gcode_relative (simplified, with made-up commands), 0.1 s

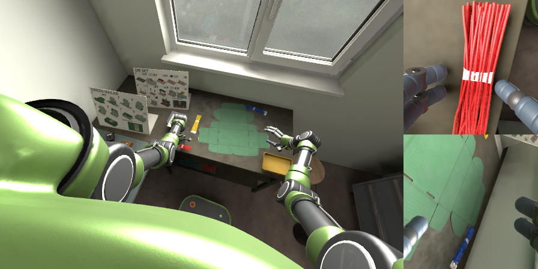R 657 -212 929, 39 79 -47, 21 42 88, 88, tips 0 -53 145, 12 52 147, -12 52 147. L 468 323 767, 1 0 -100, -100 -8 -1, 48, tips 0 33 146, 12 -32 146, -12 -32 146. Base. Head 20 61. Camera 96 23 1756, 45 17 -88, 35 -94 0

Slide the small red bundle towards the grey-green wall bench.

T1 G91 G1 X0.0 Y0.0 Z0.0 A0.0 B0.0 C0.0 S88.3
T2 G91 G1 X0.0 Y0.0 Z0.0 A0.0 B0.0 C0.0 S29.7
T2 M100 (thumb) 0.0 -7.1 0.0
T2 M100 (index) 0.0 7.0 0.0
T2 M100 (middle) 0.0 7.0 0.0
